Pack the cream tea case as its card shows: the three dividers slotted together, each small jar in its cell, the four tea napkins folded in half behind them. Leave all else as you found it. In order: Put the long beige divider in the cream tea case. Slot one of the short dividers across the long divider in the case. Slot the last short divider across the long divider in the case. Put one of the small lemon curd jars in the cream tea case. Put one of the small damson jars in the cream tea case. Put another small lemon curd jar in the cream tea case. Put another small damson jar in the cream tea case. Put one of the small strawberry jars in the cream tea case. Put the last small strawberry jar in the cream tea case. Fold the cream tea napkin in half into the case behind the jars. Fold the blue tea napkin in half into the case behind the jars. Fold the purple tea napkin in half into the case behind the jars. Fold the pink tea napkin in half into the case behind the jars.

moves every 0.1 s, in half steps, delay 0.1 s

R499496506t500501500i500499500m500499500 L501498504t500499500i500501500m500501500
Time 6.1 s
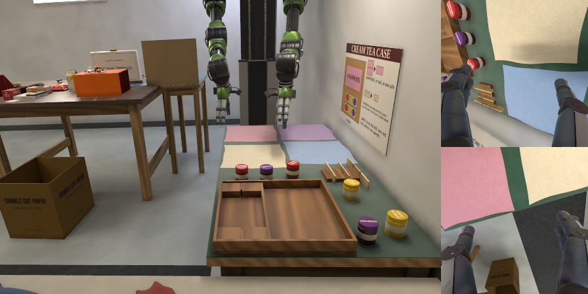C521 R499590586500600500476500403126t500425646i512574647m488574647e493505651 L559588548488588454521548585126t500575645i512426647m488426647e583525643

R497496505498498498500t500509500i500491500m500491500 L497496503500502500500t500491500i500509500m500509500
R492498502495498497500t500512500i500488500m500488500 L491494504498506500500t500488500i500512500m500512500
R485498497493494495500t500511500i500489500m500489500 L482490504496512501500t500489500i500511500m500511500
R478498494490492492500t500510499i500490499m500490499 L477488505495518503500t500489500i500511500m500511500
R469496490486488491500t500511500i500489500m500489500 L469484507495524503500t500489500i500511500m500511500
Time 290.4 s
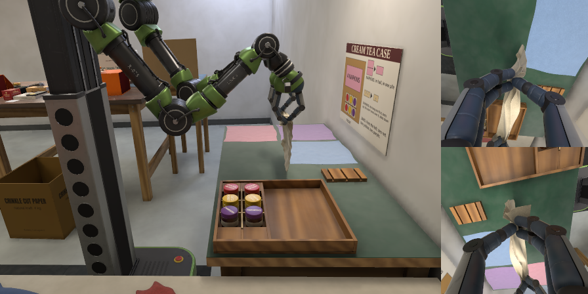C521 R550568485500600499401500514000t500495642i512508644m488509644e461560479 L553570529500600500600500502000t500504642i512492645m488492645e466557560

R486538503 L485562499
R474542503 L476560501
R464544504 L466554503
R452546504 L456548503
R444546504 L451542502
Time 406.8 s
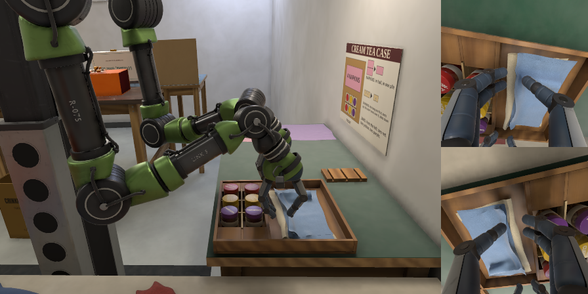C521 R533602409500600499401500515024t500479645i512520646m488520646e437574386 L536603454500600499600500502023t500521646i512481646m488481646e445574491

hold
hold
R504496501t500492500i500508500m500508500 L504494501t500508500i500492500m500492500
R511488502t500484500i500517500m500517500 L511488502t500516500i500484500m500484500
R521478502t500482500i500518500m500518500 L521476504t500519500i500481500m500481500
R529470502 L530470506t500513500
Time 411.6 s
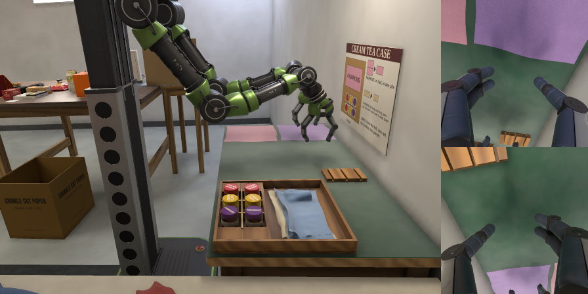C521 R587597527496600499401497511062t500460645i512539646m488539647e489559509 L590597579496600499600504503062t500540646i512461646m488461646e491560596

B501563501
B500560501
B500555501
B500551500
B500546500
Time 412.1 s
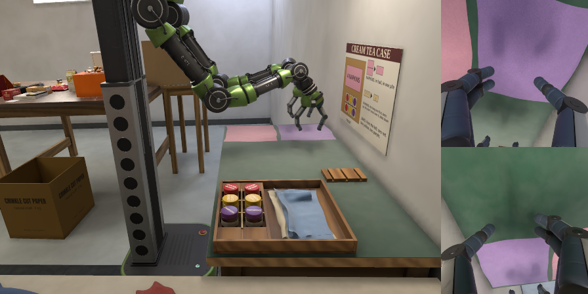C521 R588597561496600499401497511062t500460645i512539646m488539647e490559542 L591597613496600499600504503062t500540646i512461646m488461646e492560629

B500541501
B501535501
B501528500
B500522499
B500516500
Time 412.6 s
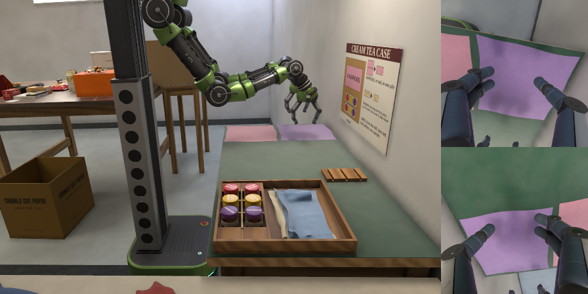C521 R589597582497600499401497511062t500460645i512539646m488539647e491559563 L592597634496600499600504503062t500540646i512461646m488461646e493559650

B500510500
hold
hold
hold
hold
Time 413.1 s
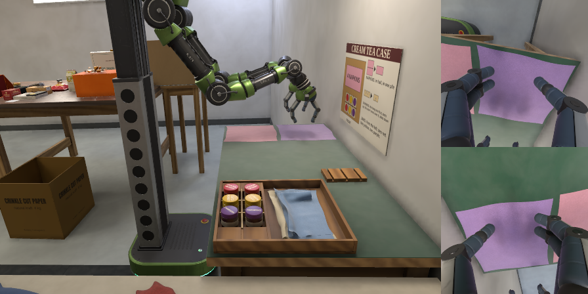C521 R589597586497600499401497511062t500460645i512539646m488539647e491559566 L592597638496600499600504503062t500540646i512461646m488461646e493560653

hold
R497500503
hold
hold
L497500497i500508500m500510500
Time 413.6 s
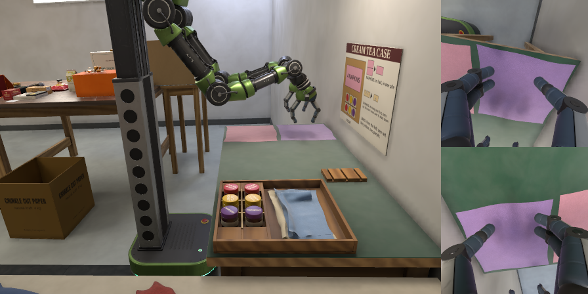C521 R589597586497600499401497511062t500460645i512539646m488539647e491559566 L592597638496600499600504503062t500540646i512461646m488461646e493560653

Li500508502m500508502
Li500508502m500508502
Li500509501m500509501
Li500511500m500511500
Li500511500m500511500
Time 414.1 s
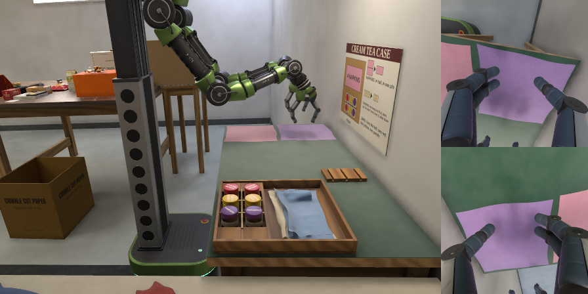C521 R589597586497600499401497511062t500460645i512539646m488539647e491559566 L592597638496600499600504503052t500540646i512471648m488472648e493560653

Li500511499m500511499
Li500511499m500510499
hold
Lm500504499
hold
